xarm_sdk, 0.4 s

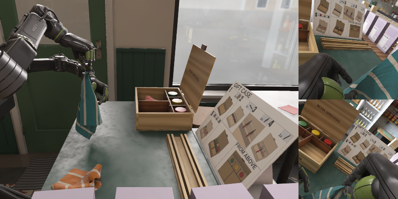R 458 0 1129, 16 11 -98, 98 7 17, 0, tips 11 42 123, 17 50 125, 6 45 63, -10 43 56, -22 42 51. L 470 73 956, -11 -84 -53, -99 13 0, 6, tips 16 -31 123, 16 -62 124, 6 -43 73, -10 -40 65, -21 -39 59. Base. Camera 614 -832 1347, 9 92 -38, 100 -8 4
right.set_servo_cartesian([458.5, 0.4, 1128.6, 170.0, -5.5, 95.3])
right.set_gripper_position(0)
right.move_thumb(10.6, 42.3, 123.3)
right.move_index(16.8, 50.0, 125.2)
right.move_middle(6.1, 44.8, 62.9)
right.move_ring(-9.9, 43.1, 55.8)
right.move_little(-21.8, 42.0, 50.8)
left.set_servo_cartesian([469.7, 73.3, 955.7, -179.6, -57.9, -98.0])
left.set_gripper_position(53)
left.move_thumb(15.7, -31.4, 123.1)
left.move_index(16.2, -61.6, 124.5)
left.move_middle(6.1, -43.2, 73.0)
left.move_ring(-9.9, -40.1, 65.2)
left.move_little(-21.0, -39.4, 59.0)
base.move(0.0, 0.0, 0.0)

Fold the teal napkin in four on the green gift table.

right.set_servo_cartesian([458.4, 0.5, 1128.6, 170.0, -5.4, 95.3])
right.set_gripper_position(3)
right.move_thumb(16.8, 58.1, 117.4)
right.move_index(20.8, 30.1, 116.0)
right.move_middle(6.2, 44.7, 62.8)
right.move_ring(-10.3, 42.7, 55.8)
right.move_little(-21.4, 41.9, 51.0)
left.set_servo_cartesian([465.5, 59.3, 946.0, -179.8, -58.1, -101.1])
left.set_gripper_position(97)
left.move_thumb(14.7, -28.4, 124.1)
left.move_index(15.4, -65.1, 125.2)
left.move_middle(6.1, -43.2, 74.6)
left.move_ring(-9.8, -40.1, 65.9)
left.move_little(-21.4, -39.3, 59.9)
